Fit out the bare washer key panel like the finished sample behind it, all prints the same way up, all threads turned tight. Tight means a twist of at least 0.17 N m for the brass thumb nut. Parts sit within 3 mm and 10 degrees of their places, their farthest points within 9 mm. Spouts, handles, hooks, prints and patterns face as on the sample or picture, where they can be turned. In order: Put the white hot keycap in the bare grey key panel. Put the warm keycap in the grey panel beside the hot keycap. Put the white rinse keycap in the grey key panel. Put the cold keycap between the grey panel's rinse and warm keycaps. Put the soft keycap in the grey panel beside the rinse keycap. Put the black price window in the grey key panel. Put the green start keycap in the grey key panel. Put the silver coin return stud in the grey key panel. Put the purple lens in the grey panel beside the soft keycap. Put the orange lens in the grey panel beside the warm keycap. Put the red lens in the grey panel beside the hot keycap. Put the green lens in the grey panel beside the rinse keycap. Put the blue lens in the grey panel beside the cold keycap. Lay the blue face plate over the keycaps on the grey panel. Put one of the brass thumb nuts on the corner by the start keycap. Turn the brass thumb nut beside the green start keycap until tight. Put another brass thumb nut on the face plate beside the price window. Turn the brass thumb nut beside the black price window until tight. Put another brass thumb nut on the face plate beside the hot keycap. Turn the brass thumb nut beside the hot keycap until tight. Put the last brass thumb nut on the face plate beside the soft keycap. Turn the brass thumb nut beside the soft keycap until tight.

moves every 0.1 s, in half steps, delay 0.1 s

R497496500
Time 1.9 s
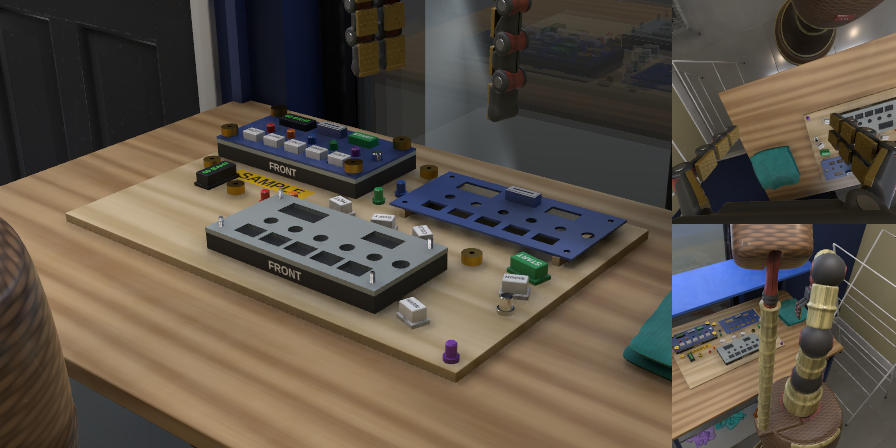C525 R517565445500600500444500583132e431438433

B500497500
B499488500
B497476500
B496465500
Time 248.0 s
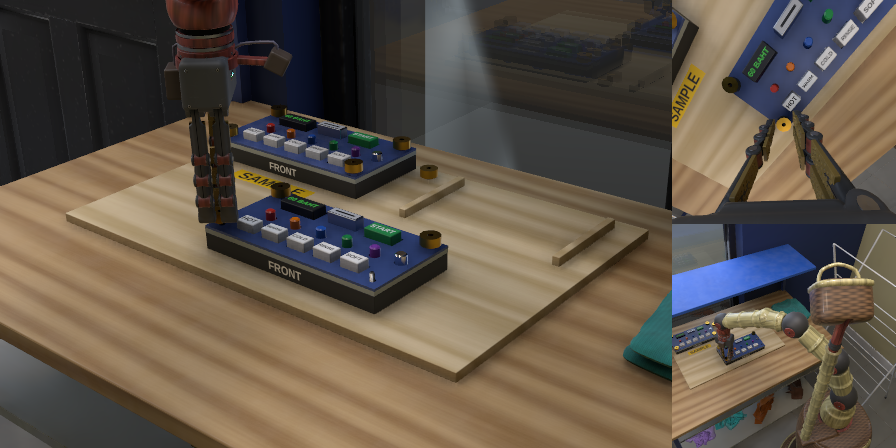C525 R462628545500600500520500402029e442514451

R499496498500382500500
R500496497500384500487
R500496497500406500500
R499496496500436500500
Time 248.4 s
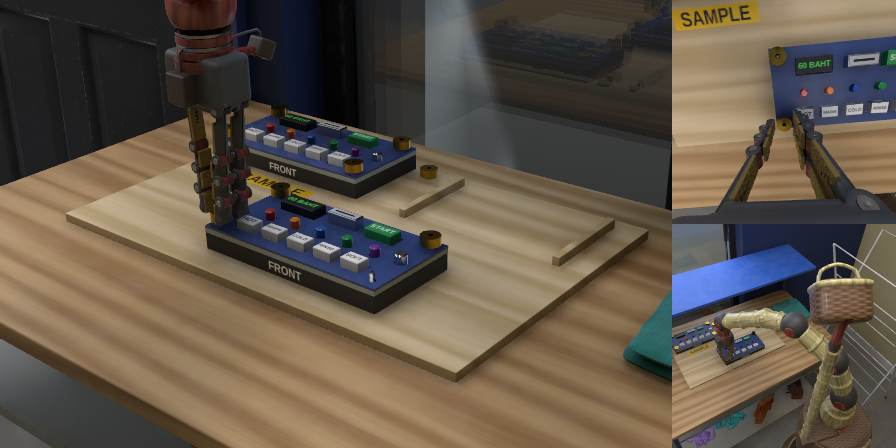C525 R462628545500600500582500443029e442514452

R500496497500466500500
R500496497
hold
hold
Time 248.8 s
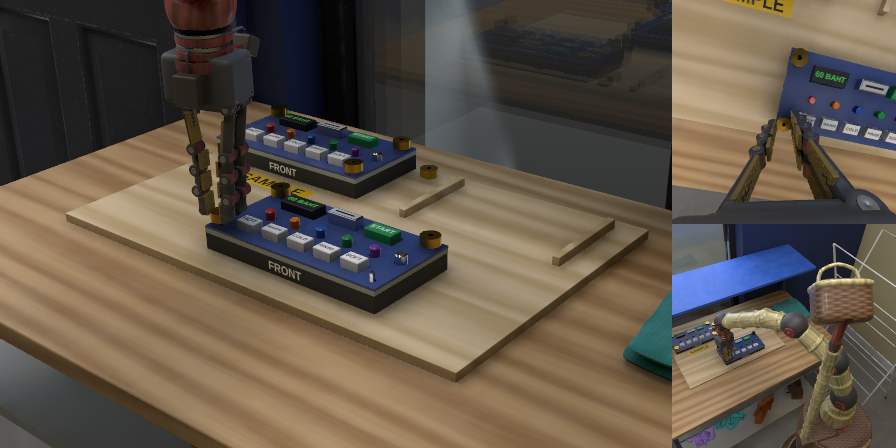C525 R462628545500600500590500456023e442514452

hold
R500496497500500500492
Re500522500
Re500522500
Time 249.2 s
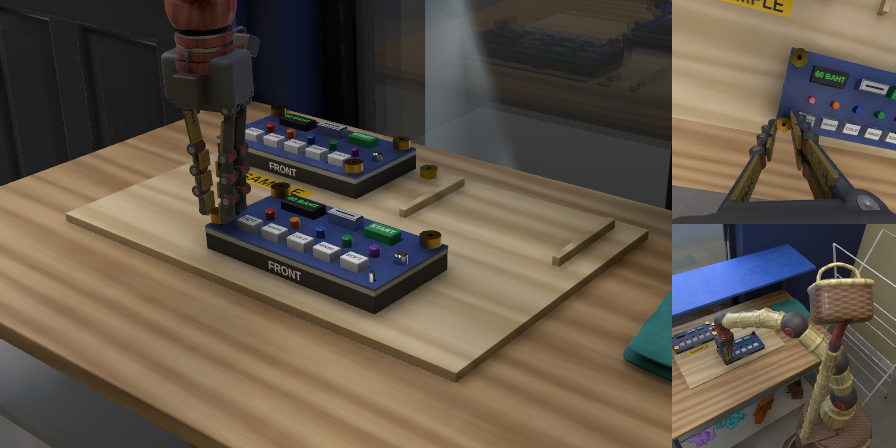C525 R462628545500600500590500456022e442514451

hold
hold
hold
R500496497500524500500
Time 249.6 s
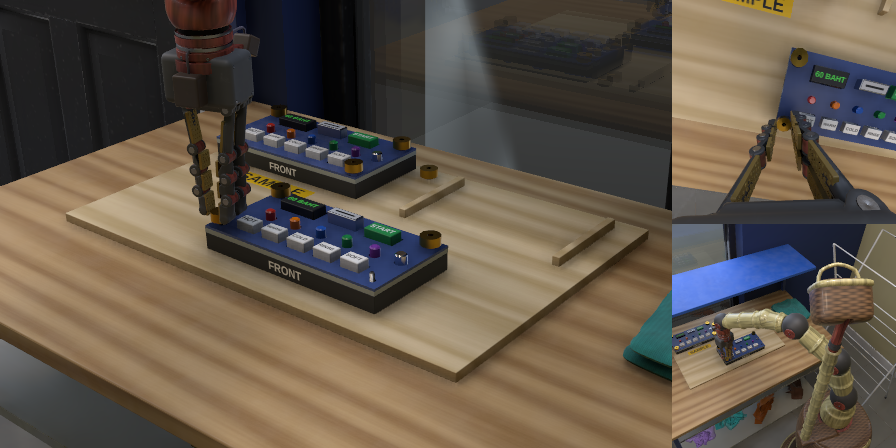C525 R462628545500600500590500456022e441515451

R500496497501552502500
R500496497503582500500
R500496497502604499500
R500498497500616500500
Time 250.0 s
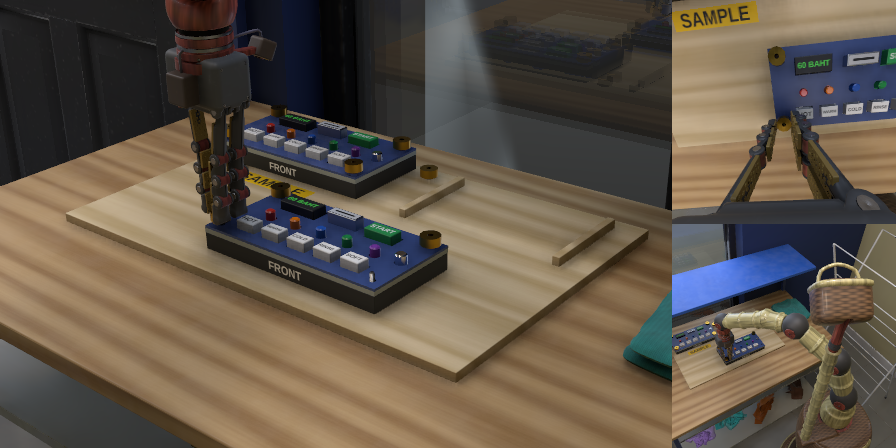C525 R462628545500600500557500418022e441515451

R500498497500620500500
R500496497500620500500
R500496497500620500500
R500496497500620500500
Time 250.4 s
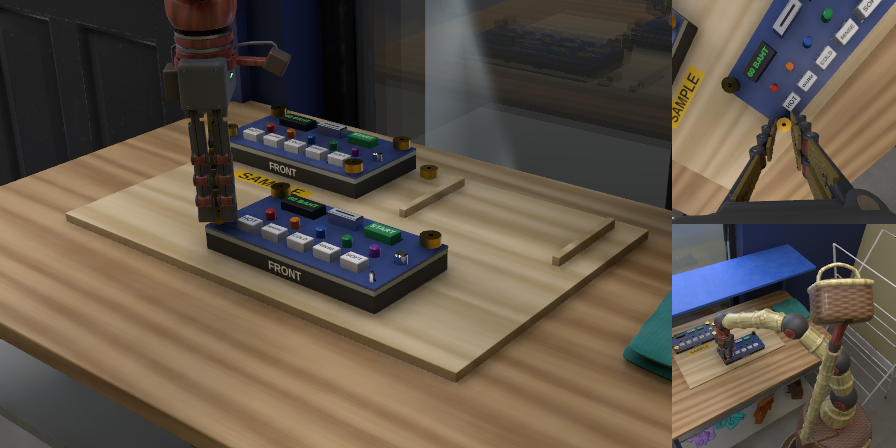C525 R462628545500600500478500403022e442515451

R500496497500620500500
R500498497500620500500
R500498497503620500500
R500496497502620499500
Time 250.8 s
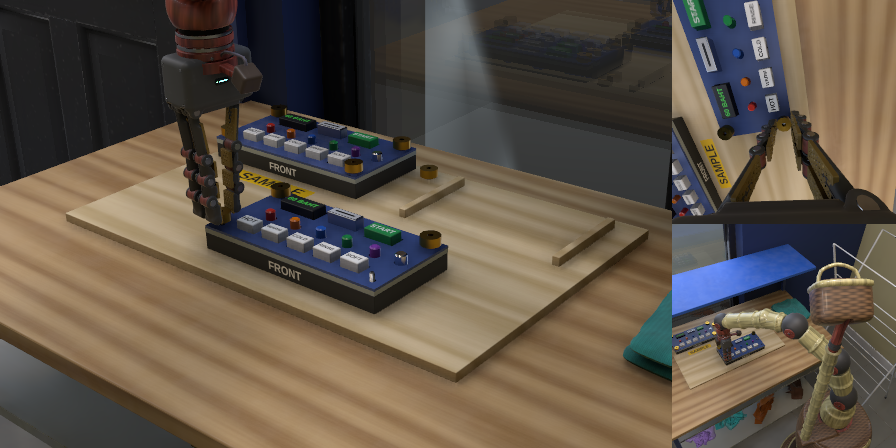C525 R462628545500600500413500451022e442515451

R500496497500620500500e501512507
R499496496500620500500
R499496496501620502500
R499498496501620502500
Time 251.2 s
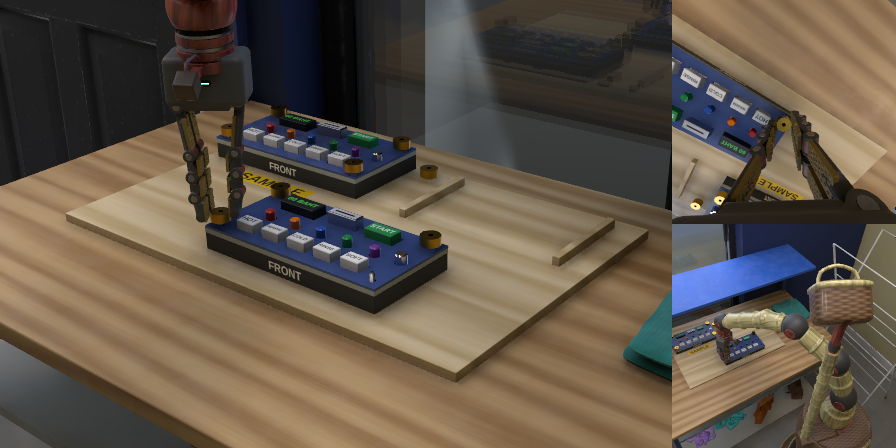C525 R462628545500600500402500521022e442515451

R499498496500620500500
R499496496500620500500
R499496496500620500500
R499496496500620500500
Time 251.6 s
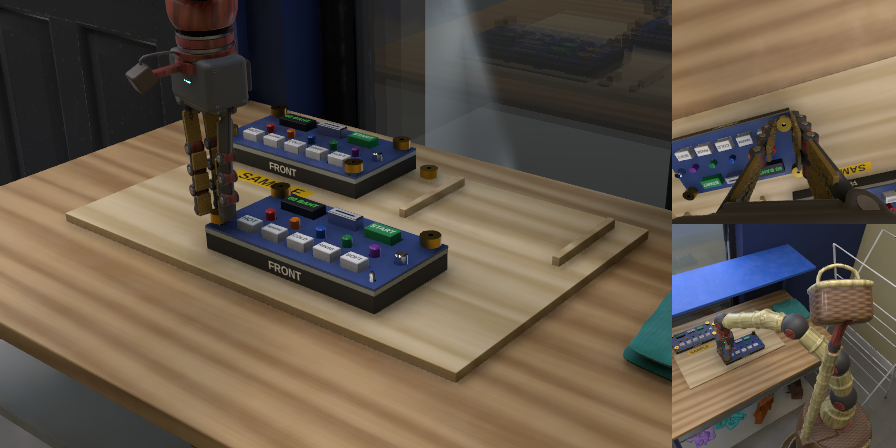C525 R462628545500600500459500591022e442515451

R499496496500620500500
R499496496500620500500
R499496496500620500500
R499496496502620499500
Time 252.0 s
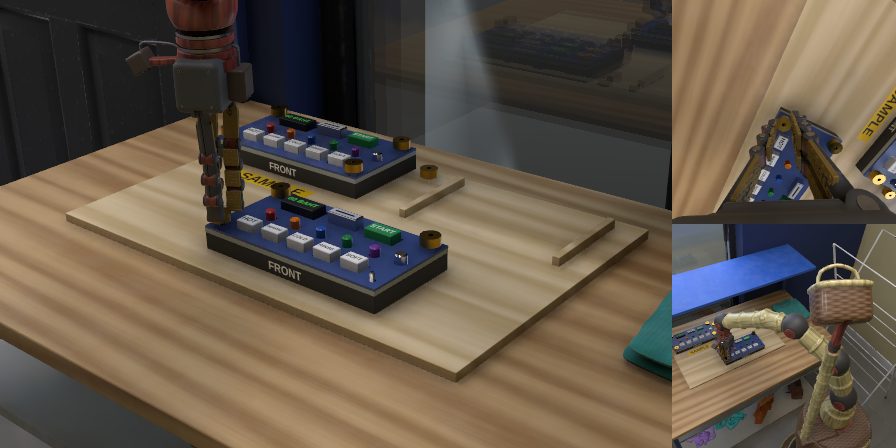C525 R462628545500600500540500592022e442515451

R499496496502620499500
R499496496500620500500
R499496496501616502510
R499496496500594500507
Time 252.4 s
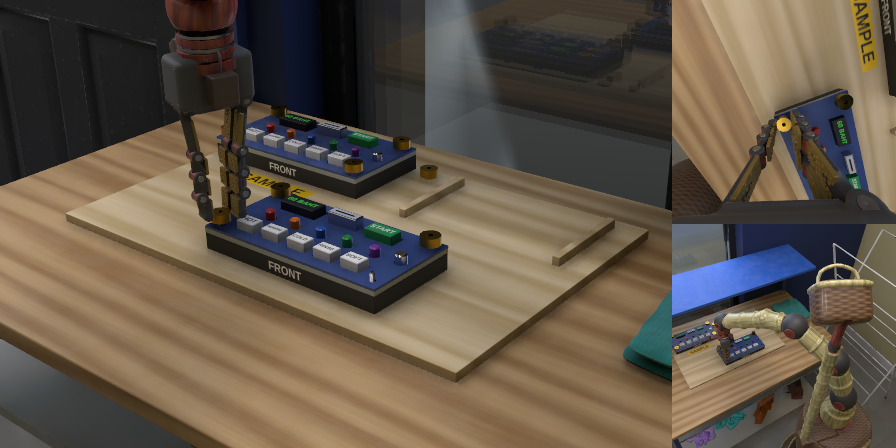C525 R462628545500600500595500533022e442515451

R497496497500564500500
hold
R497496497500498497500
R499498498496470493500
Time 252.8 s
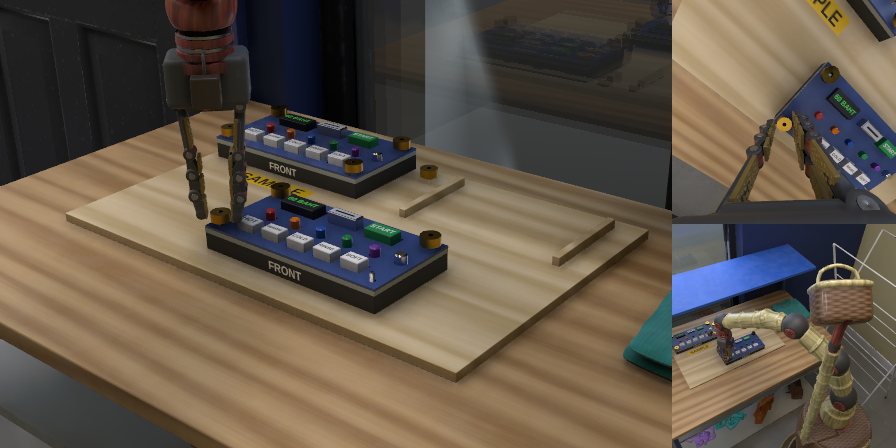C525 R461628545500600500600500507029e441515451

R497498500494446487500
R497498500492414491500
R497496497492388497500
R502496496491376502500
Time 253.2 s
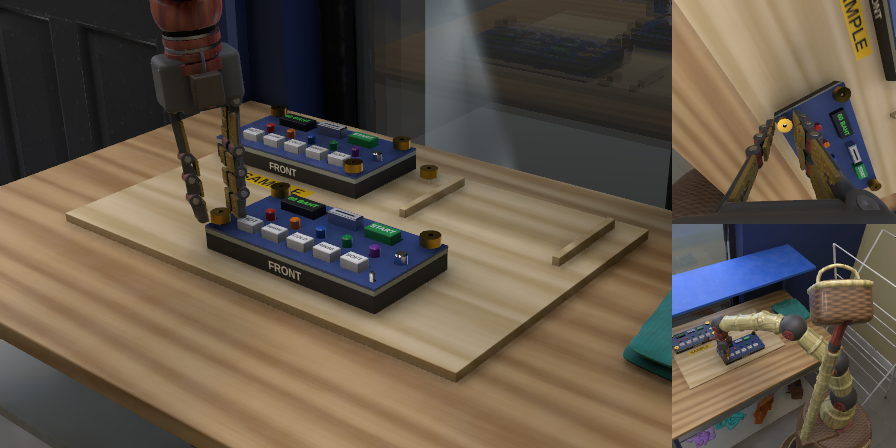C525 R461628545506600497587496548029e439515452

R502496496491374502500
R500496497490372504500
R499496498490370504500
R499496498491372505500
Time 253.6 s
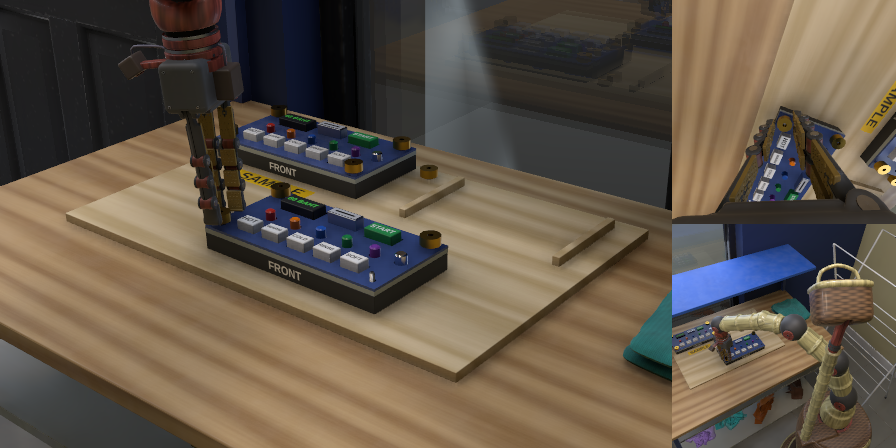C525 R461628545507600497507502600029e439515453

R500498497493372504500
R502496496493372504500
R500496497491372502500
R499496498491372502500
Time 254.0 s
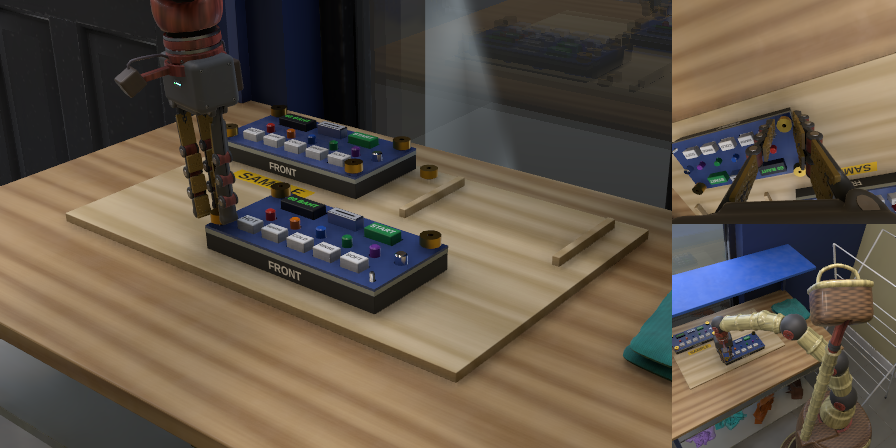C525 R461628545506600498427506568029e440515452

R499498498491372502500
R500494497490372504500
R500494497490372504500
R499496498491372502500
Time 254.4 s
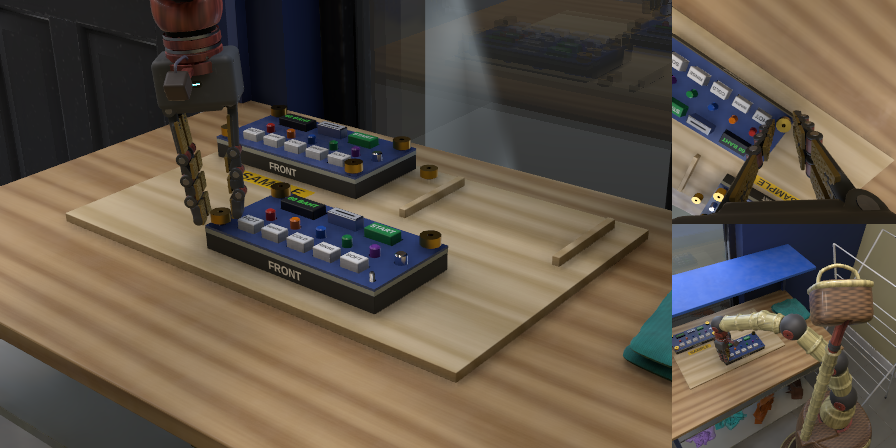C525 R461628545506600497401506486029e440515453

R499498498491370502500
R500496497491370502500
R500496497490372504500
R500496497490372504500
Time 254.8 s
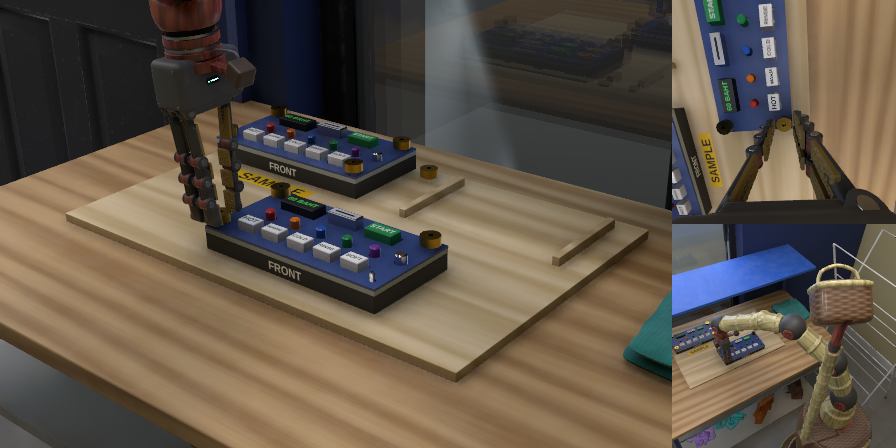C525 R461628545507600497449501414029e440515453

R499496498491372505500
R497496497493372504500
R499496496493372504500
R500496497491372502500
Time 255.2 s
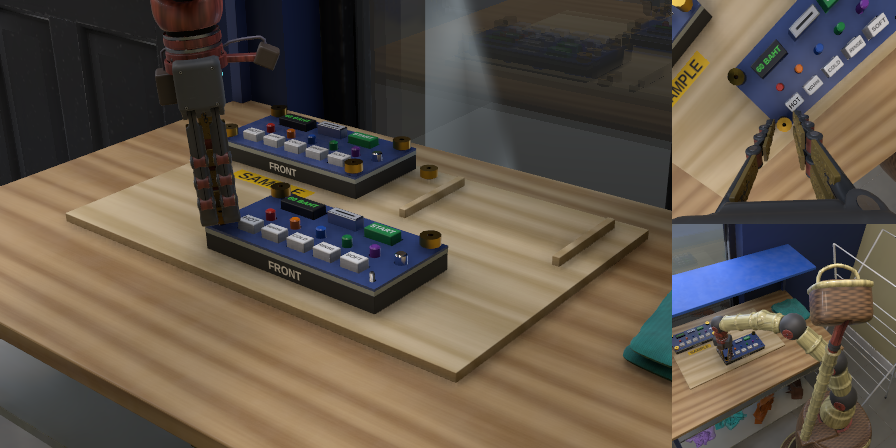C525 R461629545507600497535495406029e439514453

R500496497491376502486
R499496498494402502500
R499496498496432501500
R500496497498466501500
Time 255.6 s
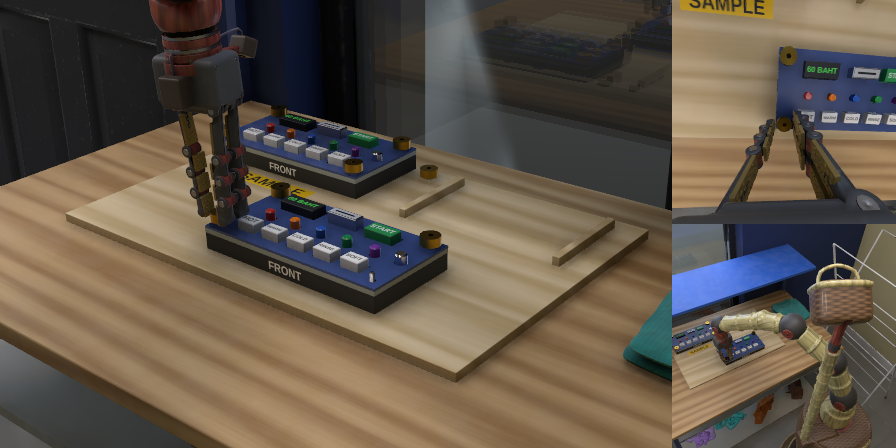C525 R461628545507600498587493451029e439514453

hold
Re501518507
hold
hold
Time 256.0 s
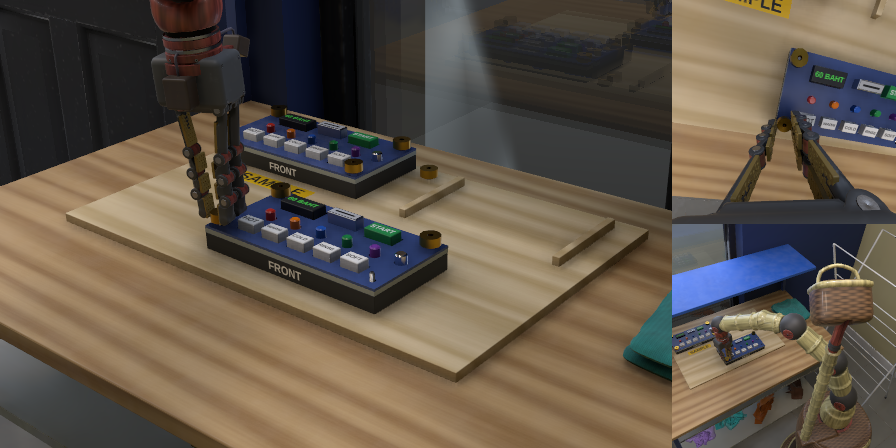C525 R461629545507600498589493456023e440515453

R499496496500500500492
hold
hold
R500494497502524499500
R500494497503550497500
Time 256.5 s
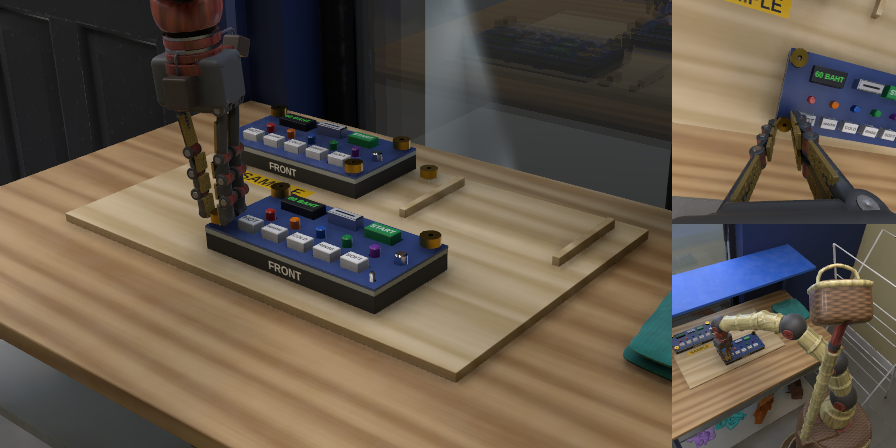C525 R461629545506600498589493455022e440515452

R500494497506586498500
R499494496507610496500
R499494496509624495500
R499494496510628496500
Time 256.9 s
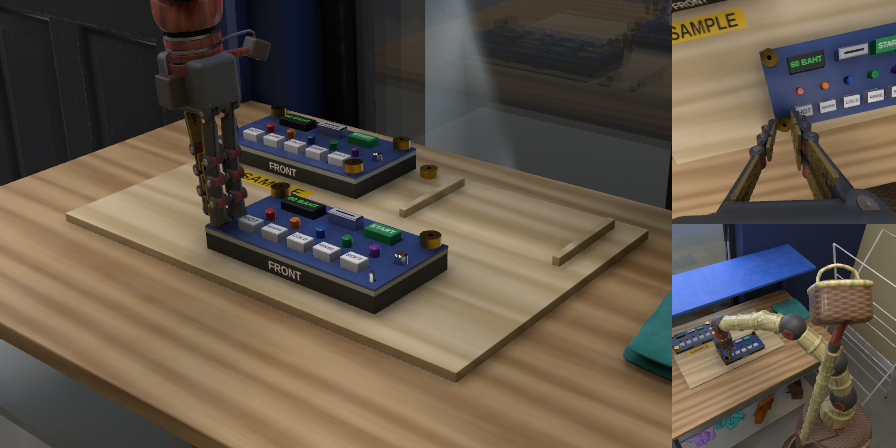C525 R461629545507600497545495411022e439515453

R499494496509628498500
R499496496509628498500
R499496496509628498500
R499496496510628496500
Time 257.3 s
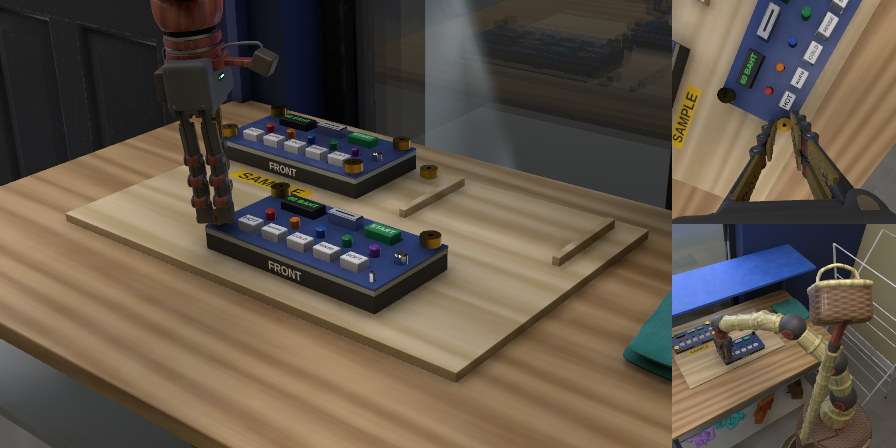C525 R461629545507600497460500408022e440515453

R499496496510628496500
R497496497510628496500
R497496497510628496500
R497496497510628496500
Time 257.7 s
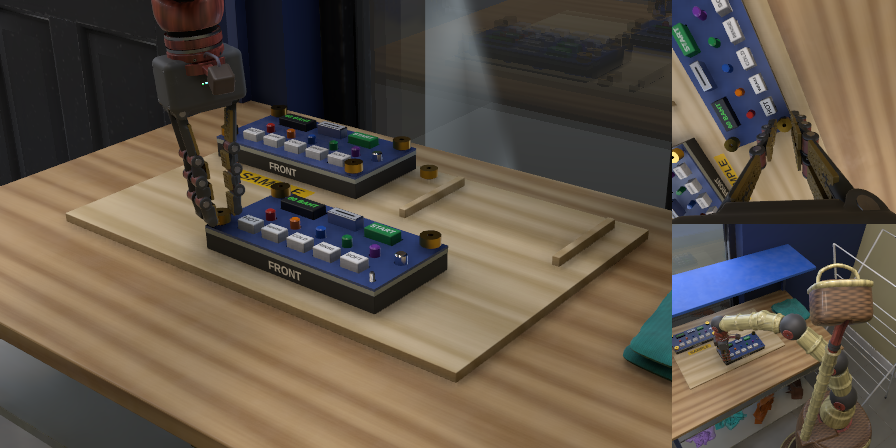C525 R462629545506600497404505474022e440515453

R497496497510628496500
R497496497509628495500
R499496498509628495500
R499496498510628496500
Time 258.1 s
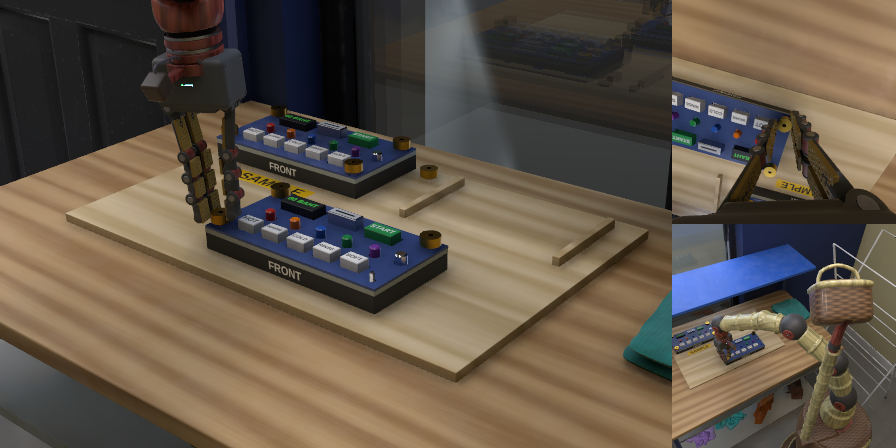C525 R461629545507600497419507558022e439515453

R499496498510628496500
R499496498510628496500
R499496498510628496500
R499496498511628498500
